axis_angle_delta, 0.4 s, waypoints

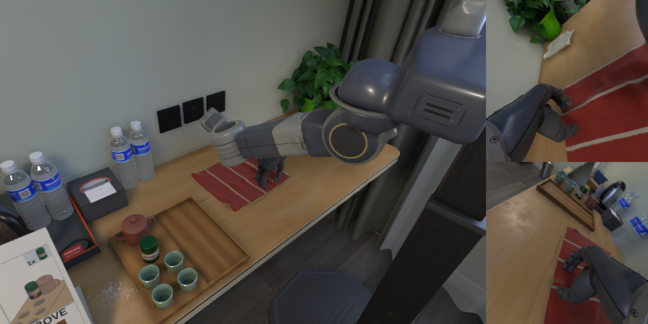R 390 17 765, 0 0 -100, 24 97 0, 36, tips 15 20 125, 24 72 125, 6 72 125, -10 40 66, -22 39 59. L 587 0 765, 0 0 -100, -13 99 0, 35, tips 15 -22 125, 24 -72 126, 6 -72 125, -10 -40 66, -21 -39 59. Base. Camera -76 690 1472, 53 -59 -61, -72 -69 4

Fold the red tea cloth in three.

right position: 0.0 0.0 -0.1; rotation: -0.01 -0.19 -0.98 0.4; gripper: 2.2; thumb: 0.0 0.8 0.0; index: 0.0 -0.8 0.0; middle: 0.0 -0.6 0.0; ring: 0.0 0.0 0.0; little: 0.1 0.0 0.0
left position: 0.0 0.1 -0.2; rotation: 0.86 0.50 -0.10 0.2; gripper: 2.0; thumb: 0.0 -0.7 0.0; index: 0.0 0.9 0.0; middle: 0.0 0.8 0.0; ring: 0.0 0.0 0.0; little: 0.0 0.0 0.0
base: 0.0 0.0 0.0
